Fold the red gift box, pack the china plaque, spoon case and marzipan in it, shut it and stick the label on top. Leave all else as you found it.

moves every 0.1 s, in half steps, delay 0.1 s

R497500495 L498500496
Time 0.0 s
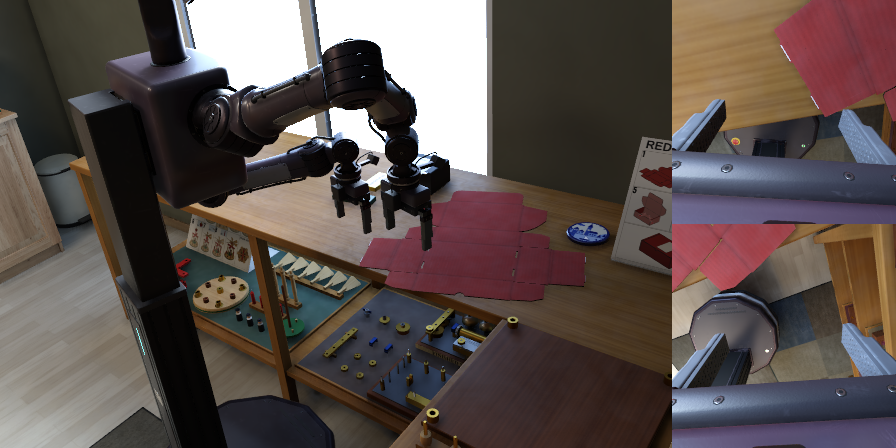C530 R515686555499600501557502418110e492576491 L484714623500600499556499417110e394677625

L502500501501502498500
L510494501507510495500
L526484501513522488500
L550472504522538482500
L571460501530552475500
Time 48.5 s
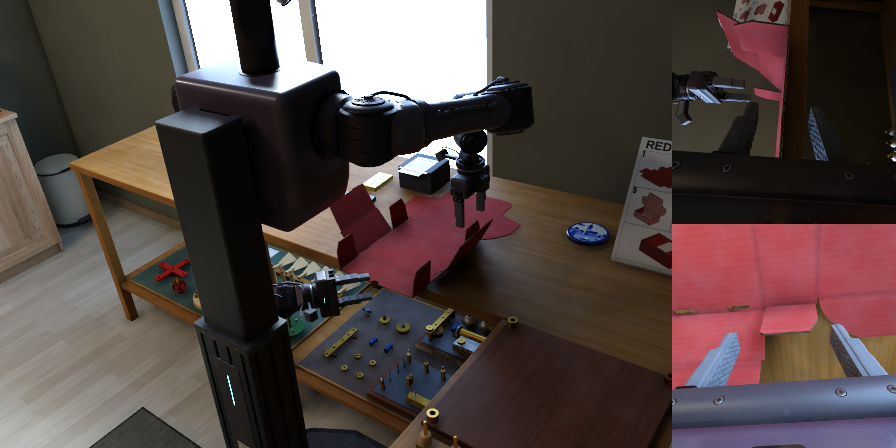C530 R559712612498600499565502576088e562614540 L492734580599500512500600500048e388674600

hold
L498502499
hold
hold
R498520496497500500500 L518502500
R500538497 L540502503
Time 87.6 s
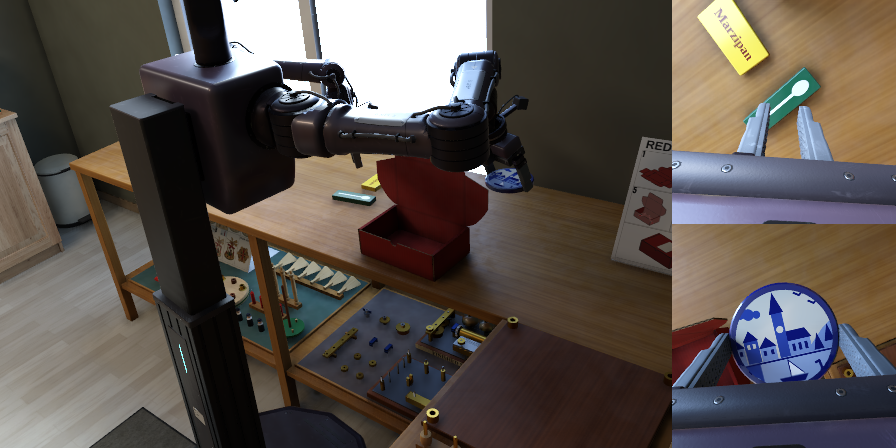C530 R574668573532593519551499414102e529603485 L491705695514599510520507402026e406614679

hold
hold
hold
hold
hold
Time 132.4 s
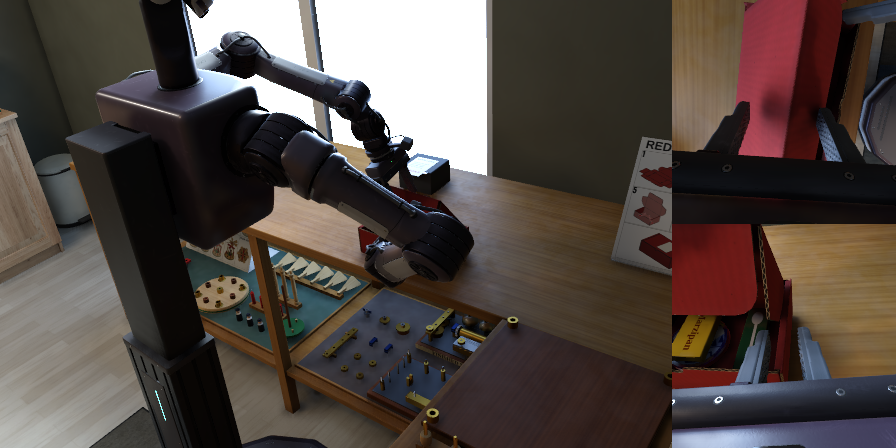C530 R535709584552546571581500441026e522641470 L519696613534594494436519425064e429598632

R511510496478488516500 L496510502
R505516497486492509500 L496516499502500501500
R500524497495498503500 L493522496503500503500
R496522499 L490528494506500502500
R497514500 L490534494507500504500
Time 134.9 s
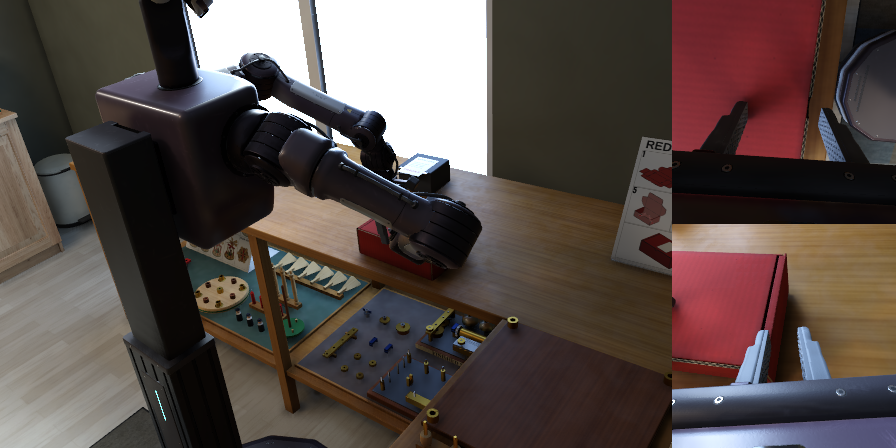C530 R538714583542561567585500447026e524635469 L510716605511599494431504427068e439609621

hold
hold
R497490495497500500482 L497484497497500500465e499482502
R495472490496496499500 L496464502501500498500e495468509
R487456499484482491500e512462492 L488446532516498488500e475448531
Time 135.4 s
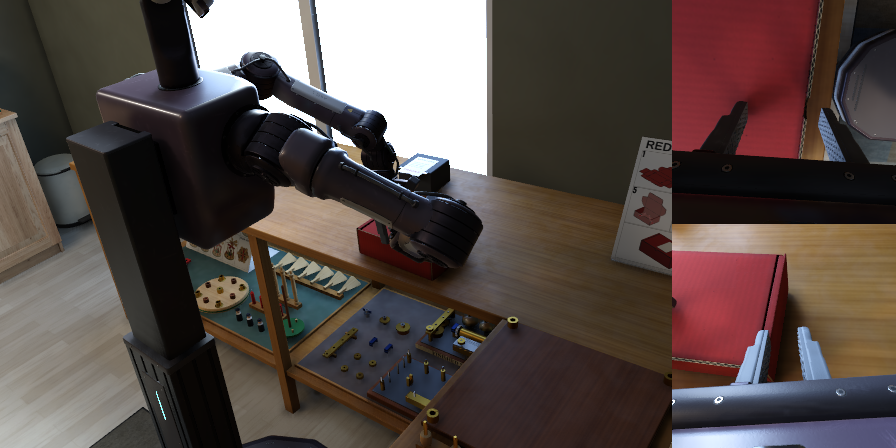C530 R538712582541562567585500447026e524634468 L510714605511599494431503427068e439608621

R474452517471466485500e518466510 L474442560530496475500e455438548
R456464544462452480500e522490541 L462460589538494469500e444448555
R443480567456444477500e526514579 L453490608539494468500
R440486580458438479500e528520607 L451506616538496469500e428504557
R437490583461436481500e522516623 L452510615536496471500e413536559
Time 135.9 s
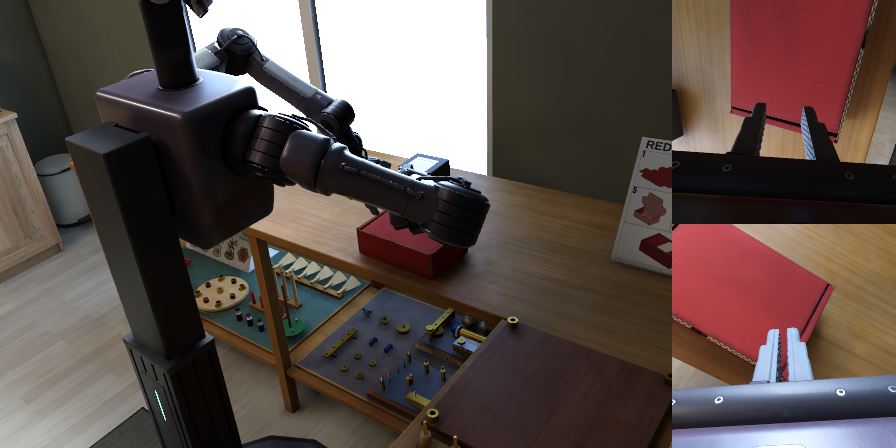C530 R528702593527576559596474489006e529630476 L502704626534591525440541432034e426596634

R434494581464434484500e513510634 L450514611535494469500e399556560
R431492581468432485500e504498637 L449512610535496469500e390556549
R431492581471430488500 L445514611536496471500e395550538
R434492578477432490500 L446514610536496471500e429524520
R446494564484444494500 L447514605534496471500
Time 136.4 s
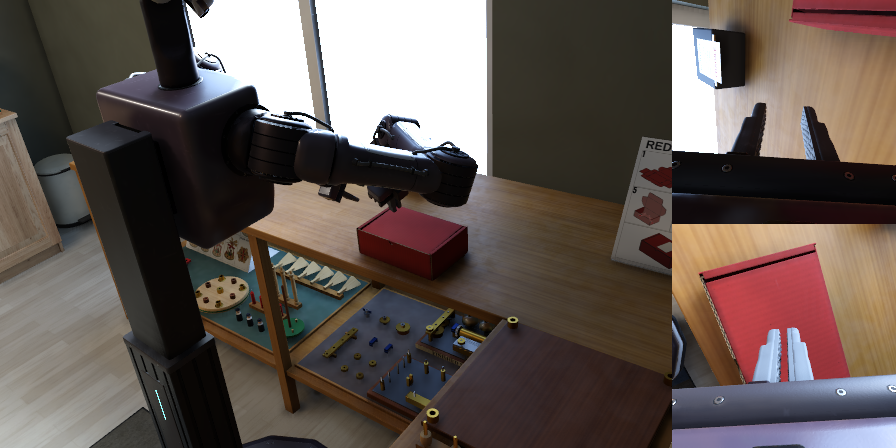C530 R510699617505589544576467557006e531632511 L488708657554565553459575449034e399609648

R461496548487456497500 L454510601531496471500e487518502
R480498525493474499500 L457510601532498472500e474554499
R493498508 L451510604534498471500e466582494
L453506589531498471500e472582486
L463504569525498477500e480572483
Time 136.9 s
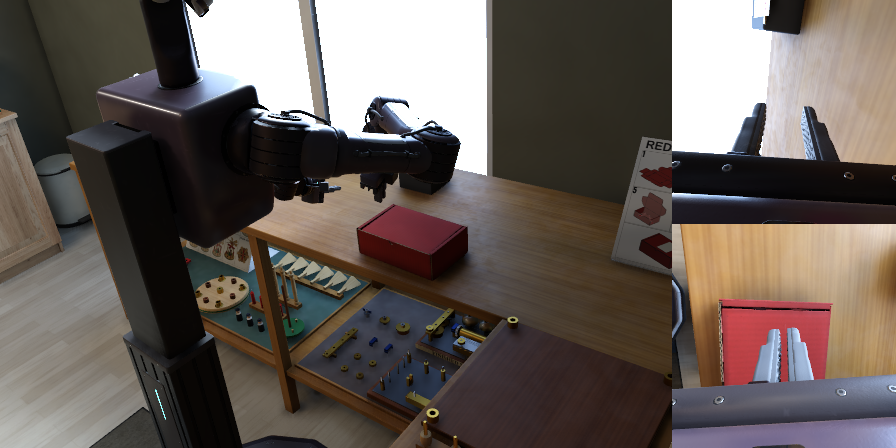C530 R503698626496593537556471578006e527628529 L474711686564531570483595474034e391620648

L480500538515500486500e489544488
L494500510
L501500498501500498500
hold
hold
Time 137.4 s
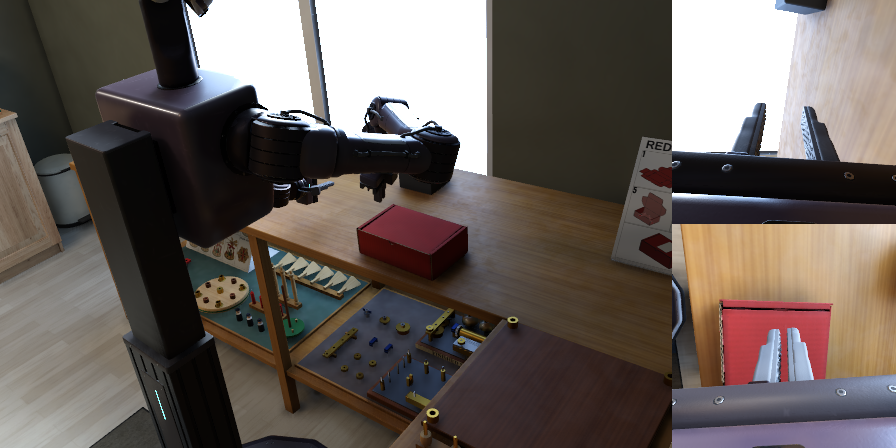C530 R503698626496593537556471578006e527628529 L470711694566519572491598482034e388630646

hold
R500502497 L503500497
R504504498 L507500498
hold
hold
R500500497 L500500497
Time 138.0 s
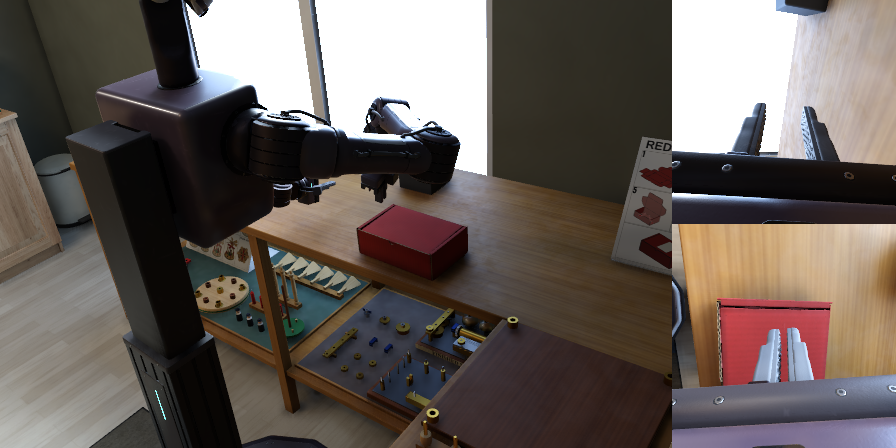C530 R504699626496593537556471577006e527629528 L471711694566519572491598483034e388631645

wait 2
B503500495
B511499482
B522498465
B530497452
B533497447
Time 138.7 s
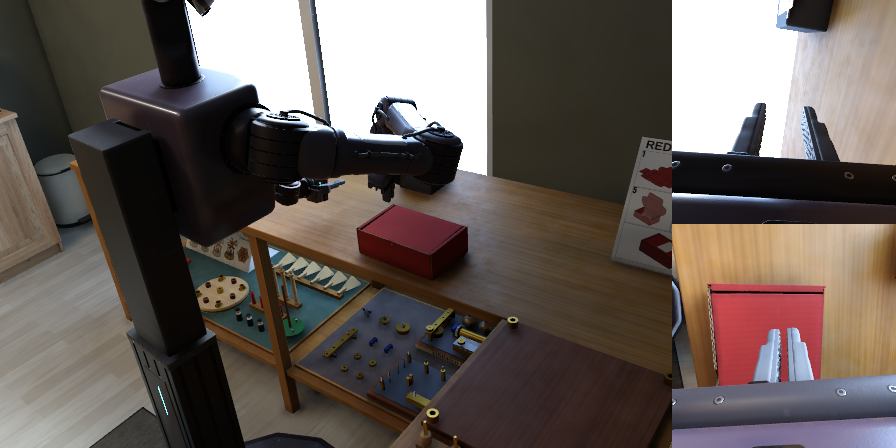C530 R511698623499593538560471574006e530628525 L482711693570519569490598483034e398631650

B531498452
B524498463
B511498478
hold
hold
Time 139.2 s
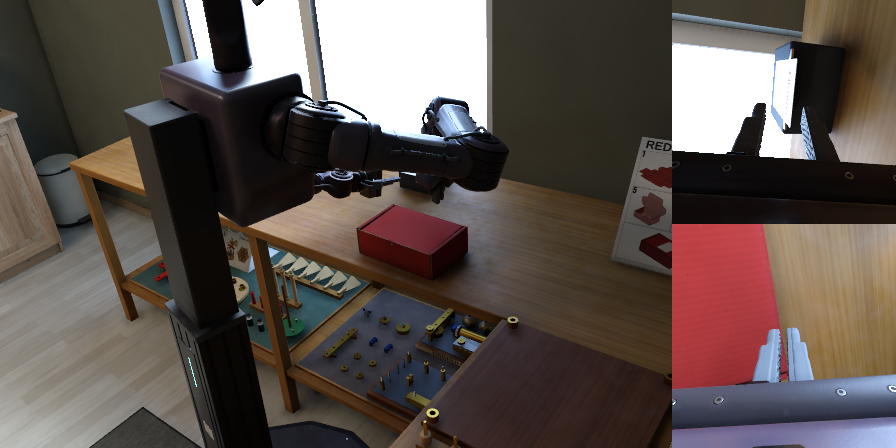C530 R540700618503593538571472565006e543628512 L521712691579520558487598484034e428629660

hold
hold
L511504494
hold
hold
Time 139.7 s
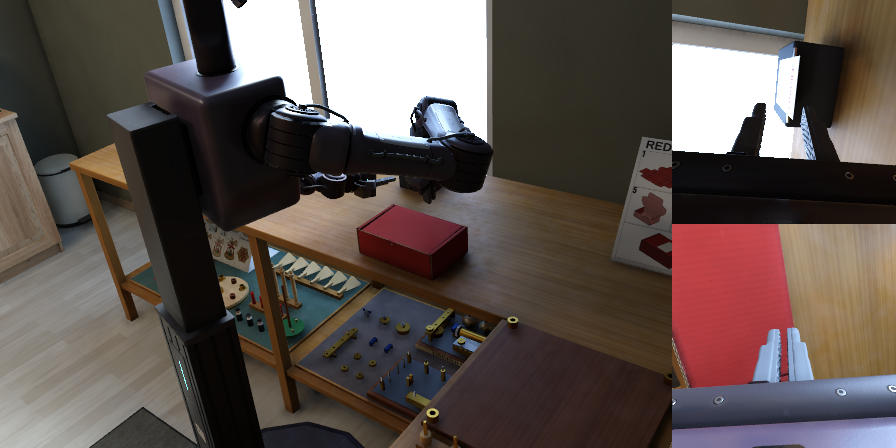C530 R534698616505593537571470564006e539628512 L516711689580519557488598484034e427629659

hold
hold
R493498496 L494498500
L507502514e502522491
L519508524501500498500e499536486
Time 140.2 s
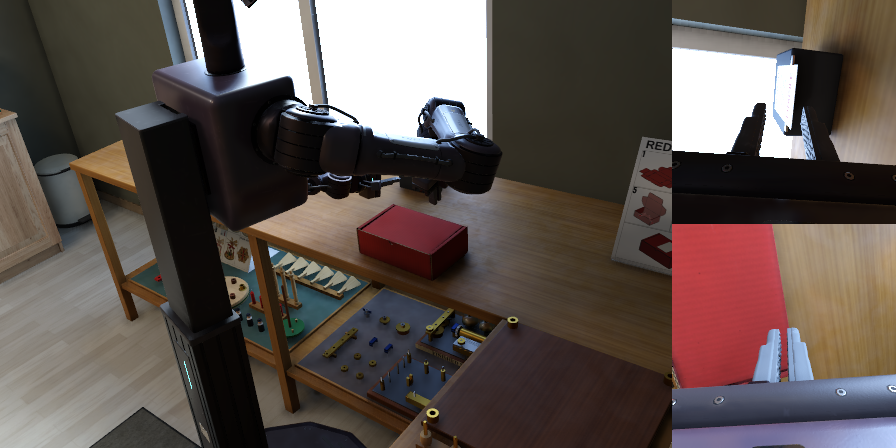C530 R537699616504593537571471564006e541628512 L520712689580519557487598484034e428629659

L523510525e505540483
L525508520e507538480
L522504514e512534481
L516502509e513528482
L509498502
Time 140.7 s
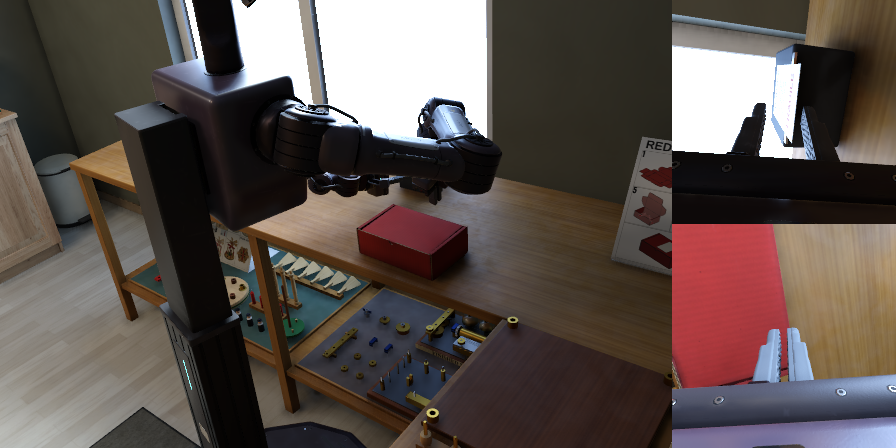C530 R537699615504593538571471564006e540628511 L526714696580519557488598485034e427636657

hold
R498500496
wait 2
L500498494
L500498494503500500466
hold
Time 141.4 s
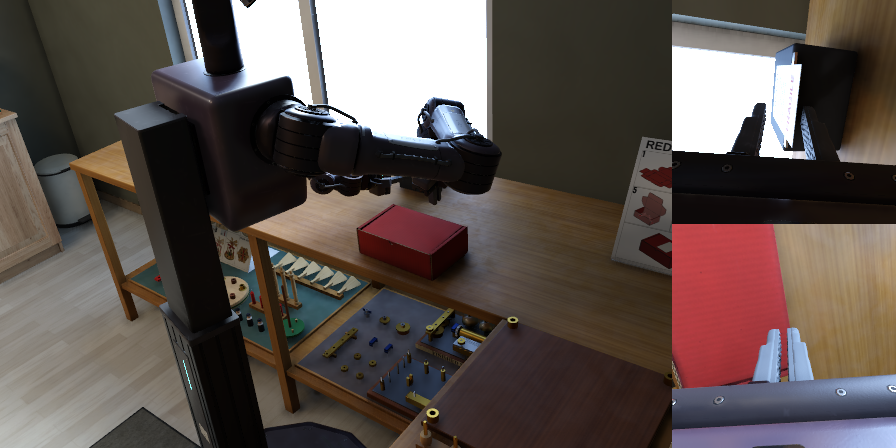C530 R537699615504593538571471564006e540628512 L527714697580519557488598485034e427636656

hold
hold
hold
hold
R497500497
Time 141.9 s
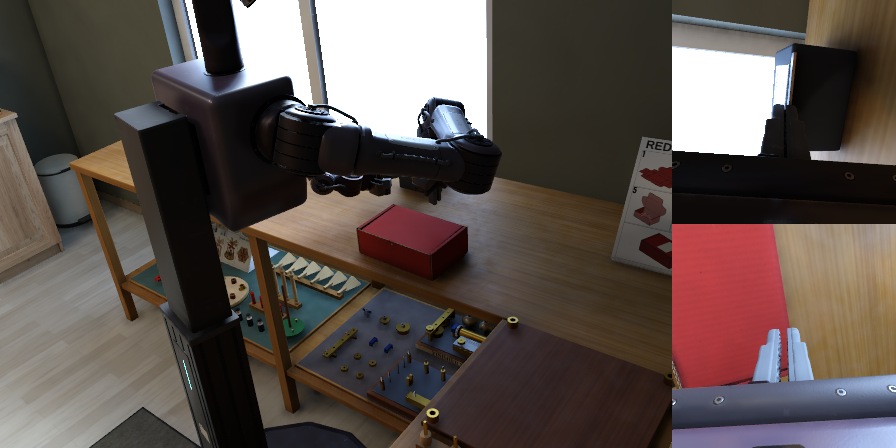C530 R537699615504593538571471564006e540628512 L527715697580518558488598485000e427637656

R495498503500498500500
R493498505 L500494494
L500486494
L500470494e490502502
R497500495501500498500 L498450496e472496510
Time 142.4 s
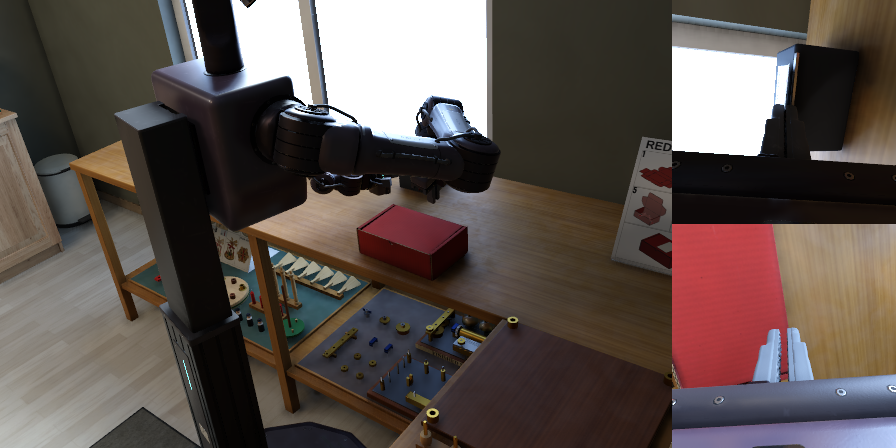C530 R537698617504593537570471565006e540628513 L527714697579518558488598485000e427636657

L493434475500502500500e467484516
L489426445
L488438414
L485462390501502498500
L482482378501504498500
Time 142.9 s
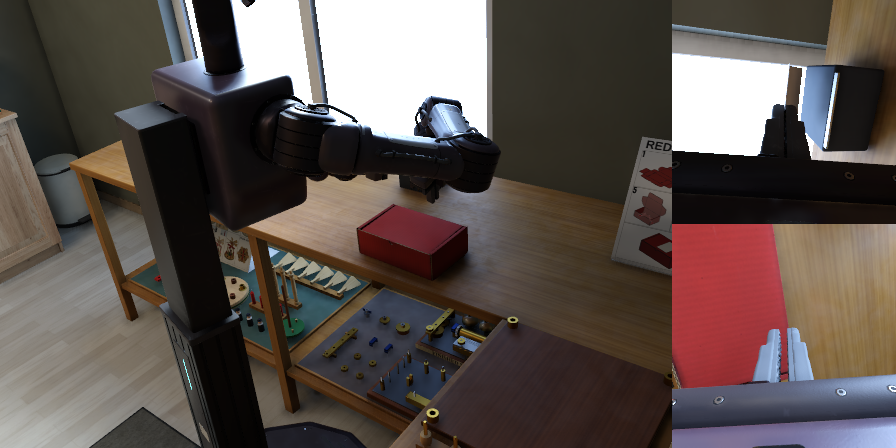C530 R536698617504592538570470565006e540628513 L526697687580519557487598485000e416629662

L482492375e515532486
L481494374
R500500497 L481498371501502498500e519554472
L482500369e504576459
L482500369501502498500e491590447
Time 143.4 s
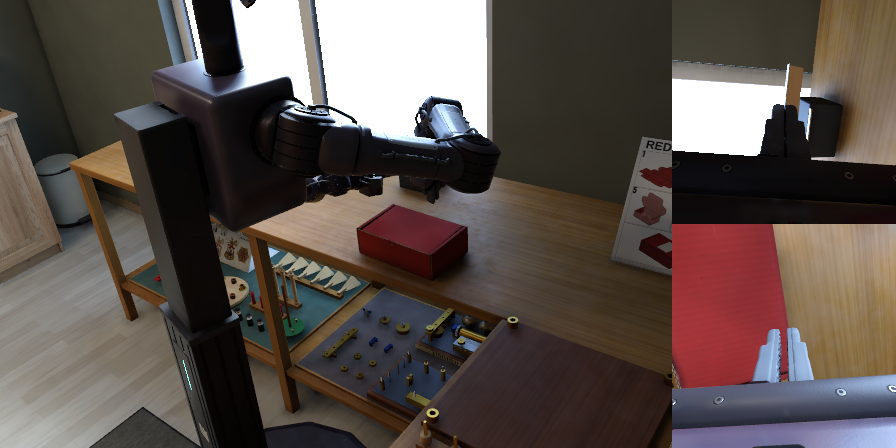C530 R536698617504592538570470565006e540628513 L521694655581519555487598485000e420638658

L481500371e483590437
L482502375501502498500e474590424
L485506378e462590410
L485510378e461582399
L489518394501500498500e468562403
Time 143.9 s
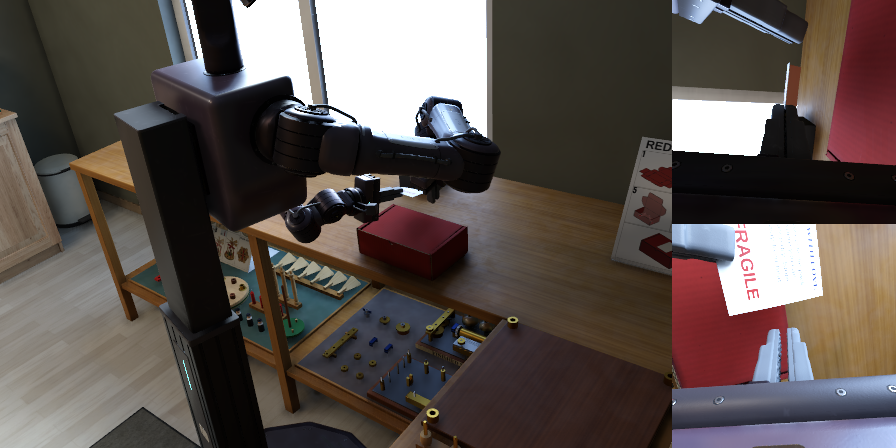C530 R536698617504592538570470565006e540628513 L517694621582519554486598485000e415665636

L501530423e477538424
L511532448e489520453
L507520474e496506486
hold
hold
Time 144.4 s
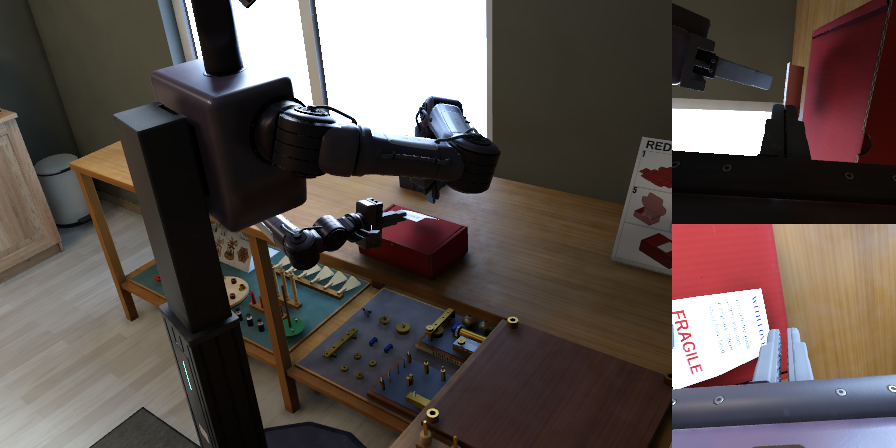C530 R536698617504592538570470565006e540628513 L517700603582519554487598486000e409676614

hold
hold
hold
L500502494
L498502493
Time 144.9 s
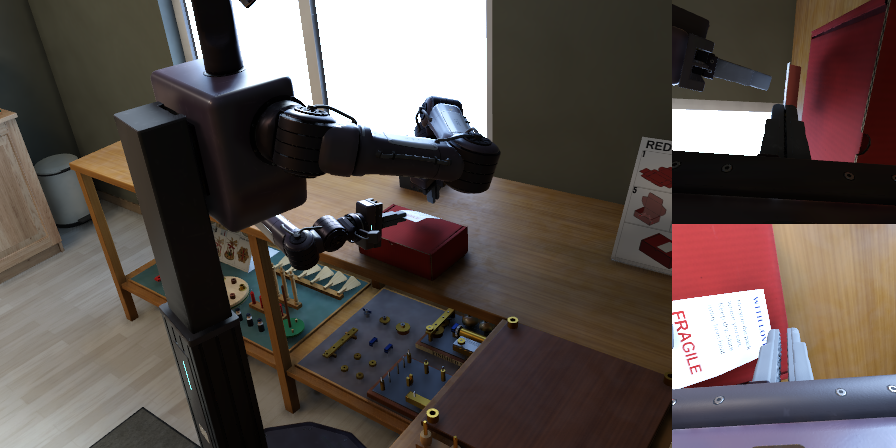C530 R536698617504592538570470565006e540628513 L517700603582519554487598486000e409676615

hold
hold
hold
R489518504 L494520500e488498508
R481536510500498500500 L490538502501502498500e474500499
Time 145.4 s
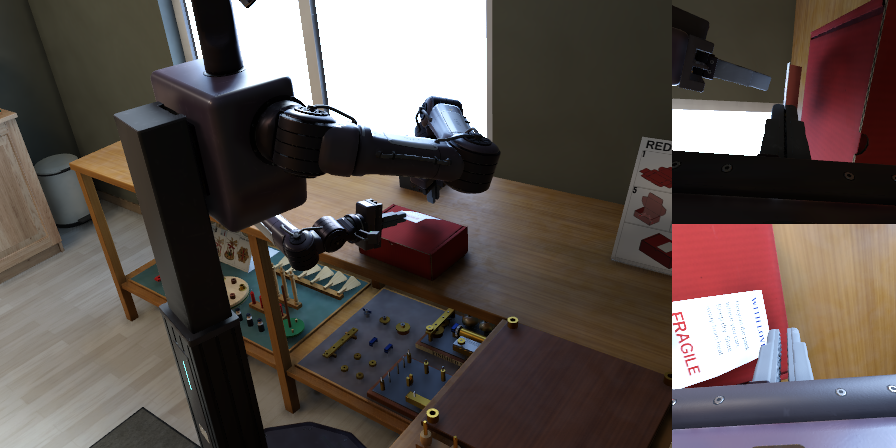C530 R536698617504592538570470565006e540628513 L516700602582519554487598486000e409677614

R477540511 L492544501e475502492
R481538510 L496540499e484504488
R489540504 L498532496e491504489
R497540497 L500524494e494502495
R497534495 L498514496
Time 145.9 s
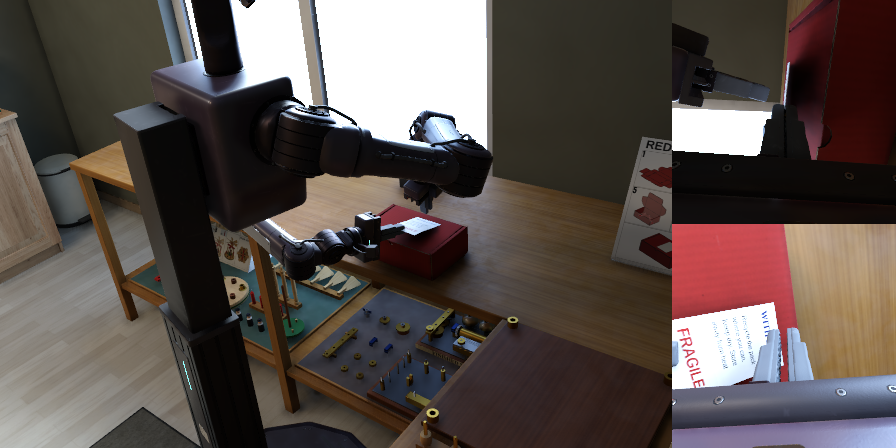C530 R532708620504593538570471565006e538633517 L515710603583518553488598486000e403678609

R498526496
R498518496 L500502497
R498512496499500502500
R500508494
hold
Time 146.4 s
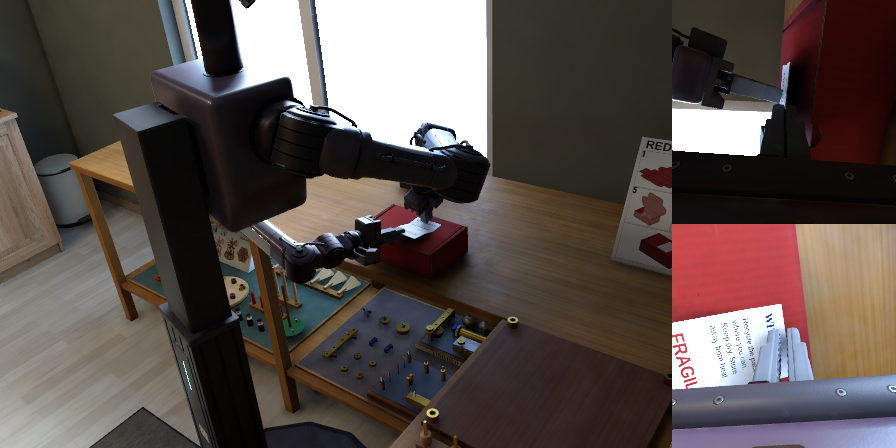C530 R532714620503593537570471565006e537635518 L515712603583518553487598486000e402678608

hold
hold
hold
L501500498
hold
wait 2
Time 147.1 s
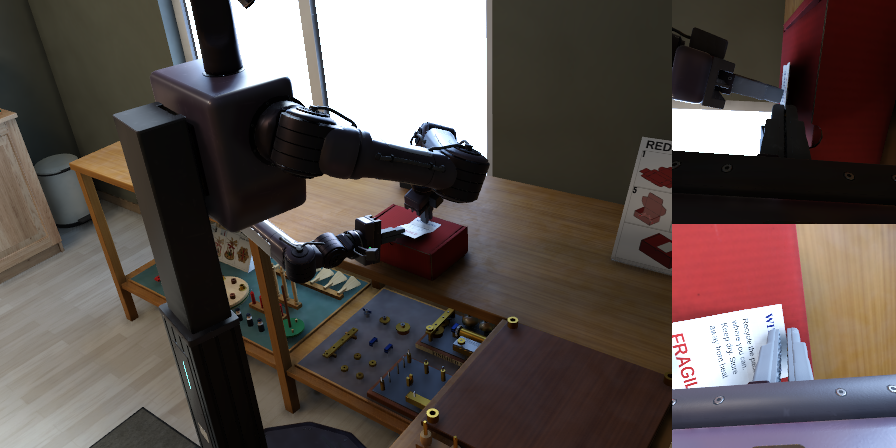C530 R532714620503593537570471566006e537635518 L515711603583518553487598486000e403678608

L501500498500500500513
Le495498503
L500498497
L498496496e493500502
L488494489
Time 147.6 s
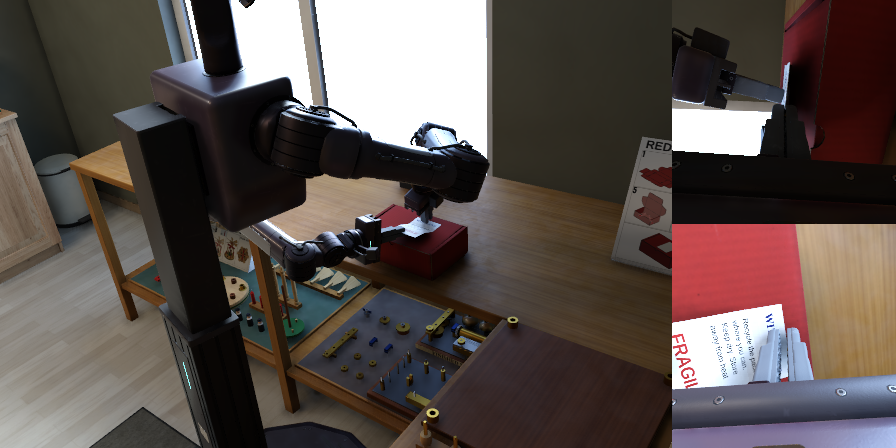C530 R532714620503593537570471566006e536635518 L515711603583518553487598486007e401678607

L476496482
R501498496 L460494470e467498489
R498488493 L450488469500500500500e452496485
R486478482 L439472484e438488498
R475478470 L432454507e423478515
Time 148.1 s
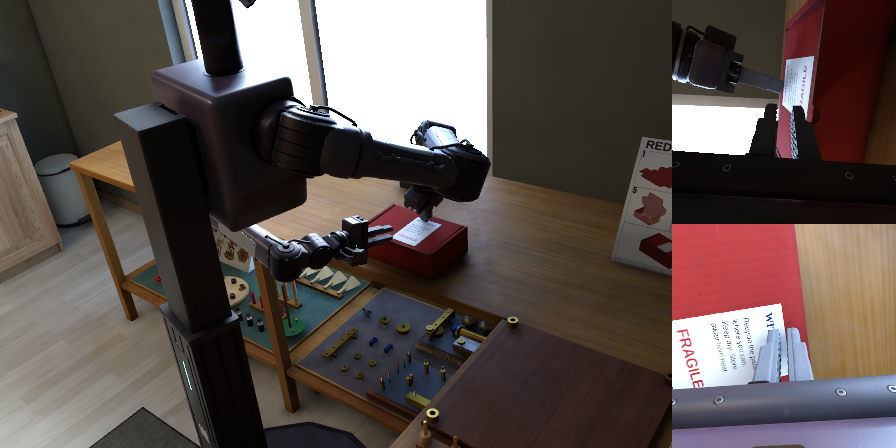C530 R531712620503593537570472566006e537635518 L506708598583519553487598486013e393678602

R469494465 L427442529e419468535
R471514466 L428440546e429462560
R482526478 L438448549
R497528492 L452462543
R500520494 L472480523
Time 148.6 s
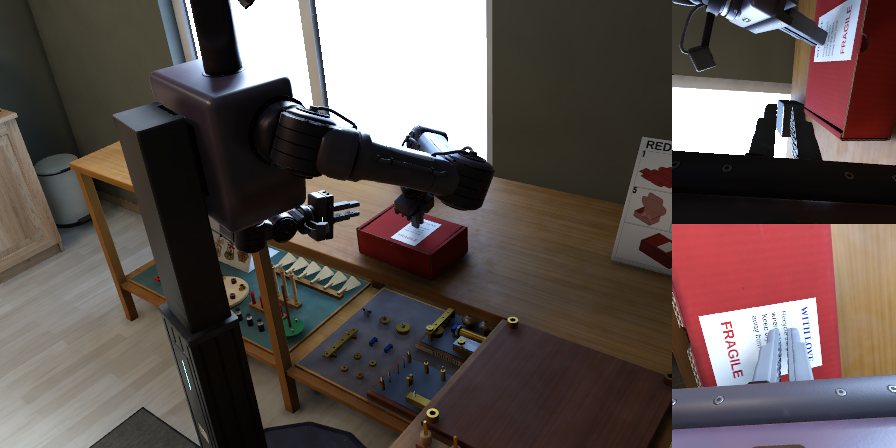C530 R525714613503593537570471566006e538636512 L487693609583519553487598486013e372670610

R498506496
R500496494 L500502497
R498486493
R486480482
R473482471
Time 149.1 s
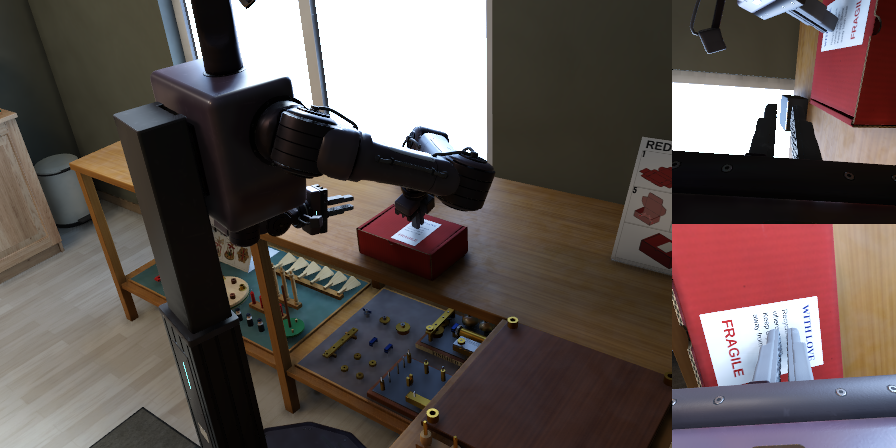C530 R525712612503593537570471565006e538636511 L485691611583518553487598486013e369667614

R469498465
R471514466
R483524477
R494526492
R500518497
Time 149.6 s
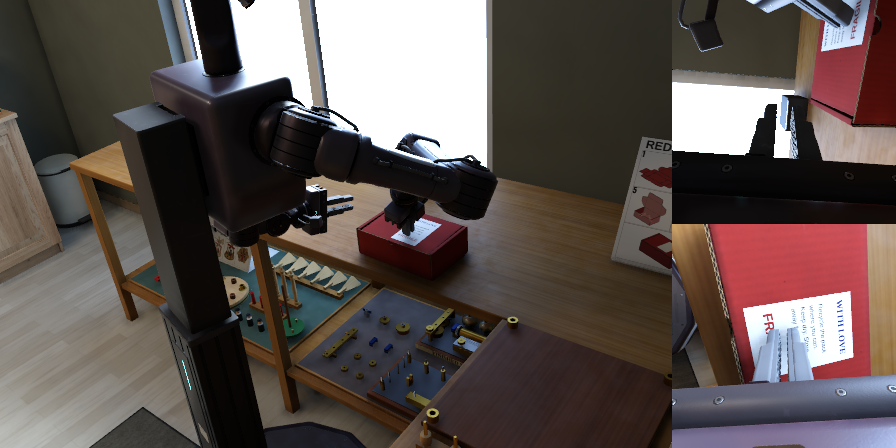C530 R519714606503593537570471565006e538637506 L485691611583518553487598486013e368667614

hold
hold
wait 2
L500504497
hold
hold
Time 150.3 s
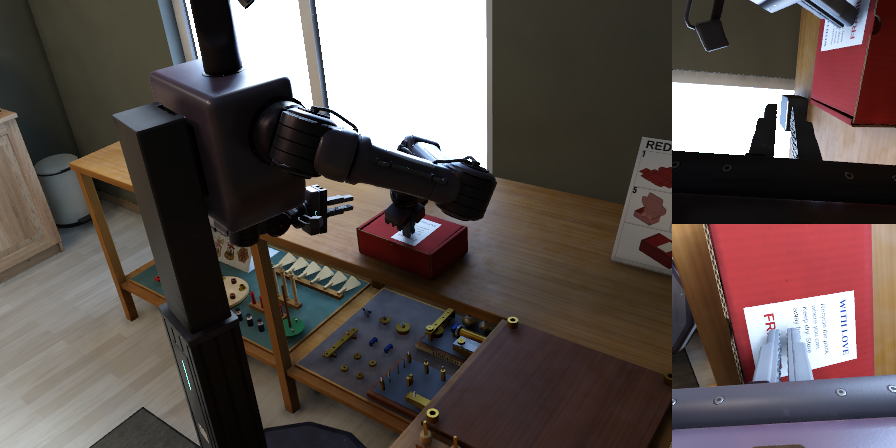C530 R519715606503593537570471566006e537638506 L485691611583518553487598486013e369667614

hold
R500492497503500500540 L498502496500500500540
R501472496503500500540 L498502496500500500540
R506442484500500500540 L498500496500500500540
R514420469500500500540e517460502 L498500496500500500540
R527424449500500500540e519456479 L500502494500500500530
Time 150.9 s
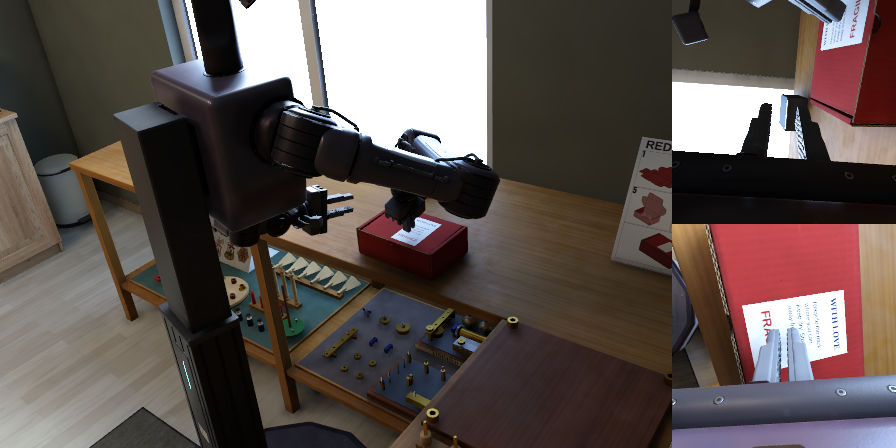C530 R520708605503593538570471565006e539636504 L485691612582518553487598486030e368667614

R538440432500500500540 L500502494
R542448425
R541450429
R524470457
R506492484
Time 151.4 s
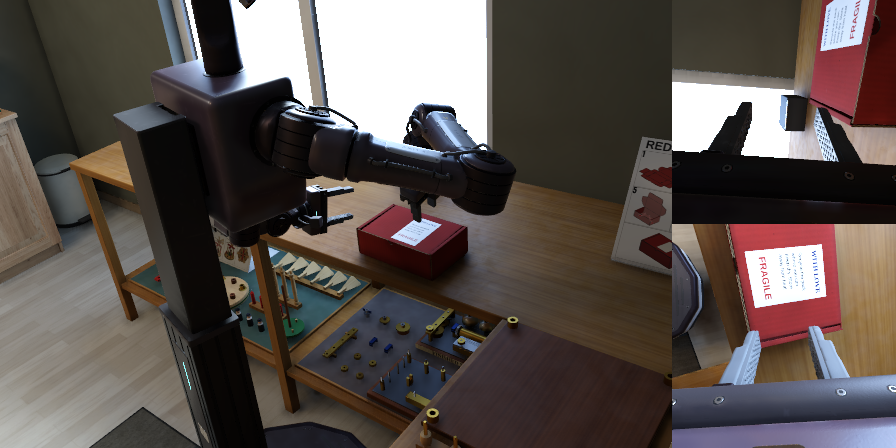C530 R529690588503592538570471565048e541625486 L485691611582518553487598486060e368667614

hold
hold
hold
hold
hold
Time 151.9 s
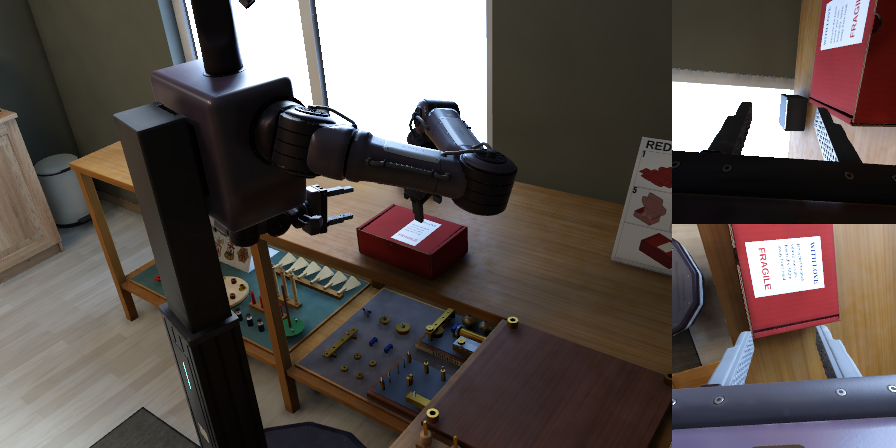C530 R530689587503593538570471565060e541624485 L485691612582519553487598486060e368667614

hold
L498502496
R498504496
hold
R500502494
L500500494
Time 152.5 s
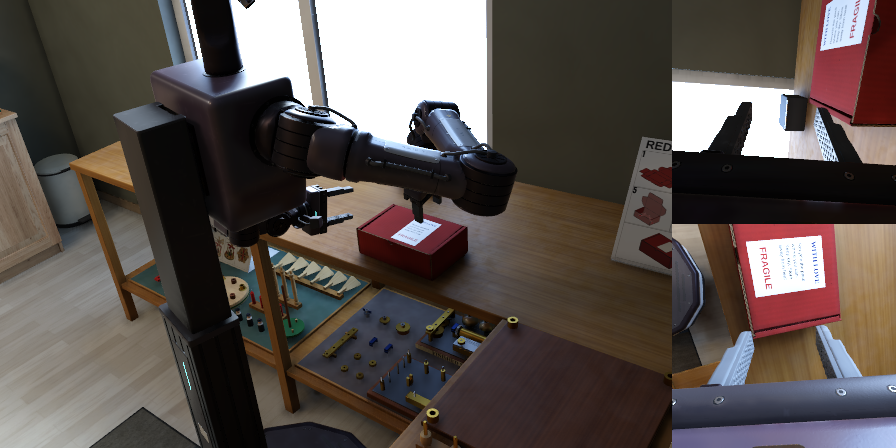C530 R530689587503593538570471565060e541624485 L485691611582519553487598486060e368667614

hold
hold
L498502496
hold
hold
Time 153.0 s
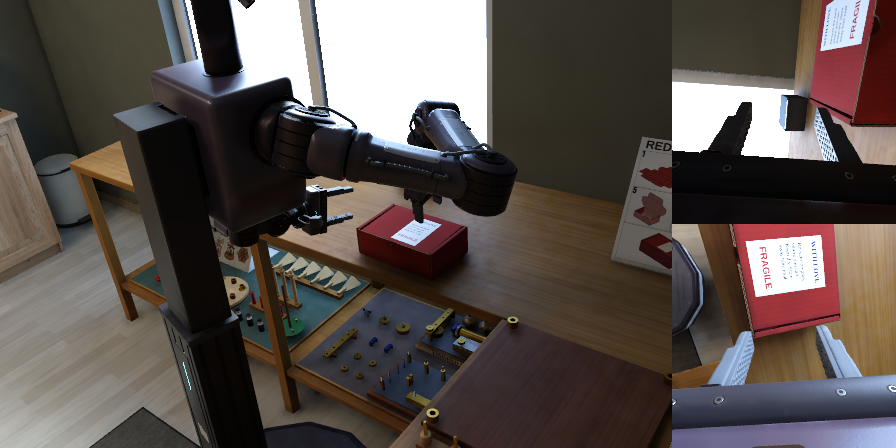C530 R530689587503593538570471565060e541624485 L485691611582519553487598486060e368667614

hold
hold
hold
hold
hold
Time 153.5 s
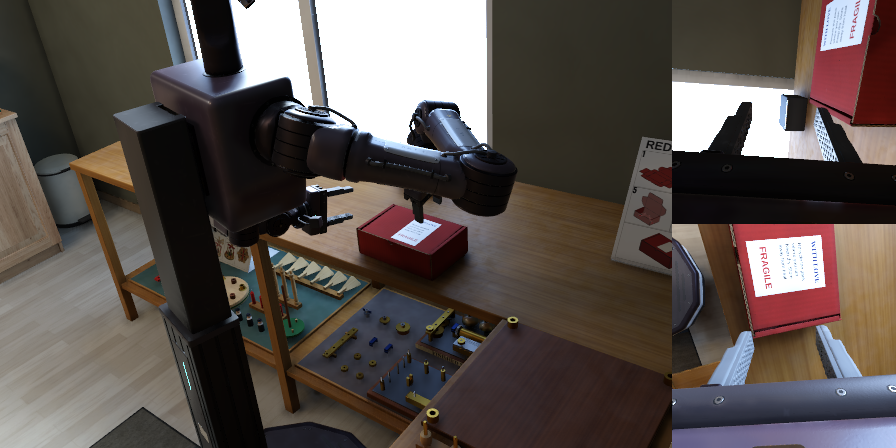C530 R530689587503593538570471565060e541624485 L485691611582519554487598486060e368667614

done
